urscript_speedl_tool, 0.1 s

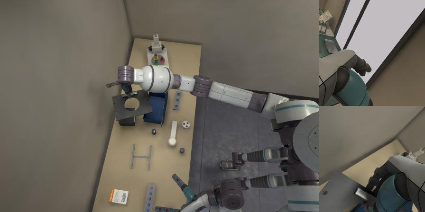R -204 1155 561, 11 93 -35, -22 36 90, 25, tips 21 36 153, 34 82 155, 8 82 154. L 18 941 -4, -77 47 44, 49 -2 87, 119, tips 21 14 152, 30 -130 154, 6 -130 154. Base. Camera 1518, -2 92 38, 100 2 0

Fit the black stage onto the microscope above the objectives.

speedl(in_tool([-0.079, 0.138, -0.106, 0.00, 0.28, 0.67]), a=5) # right
rq_move(233) # right
set_thumb([0.000, -0.011, 0.010]) # right
set_index([0.000, 0.000, 0.000]) # right
set_middle([0.000, 0.000, 0.000]) # right
speedl(in_tool([0.000, 0.000, 0.000, 0.00, 0.00, 0.00]), a=5) # left
rq_move(0) # left
set_thumb([0.000, 0.000, 0.000]) # left
set_index([0.000, 0.000, 0.000]) # left
set_middle([0.000, 0.000, 0.000]) # left
set_base([0.000, 0.000, 0.00])
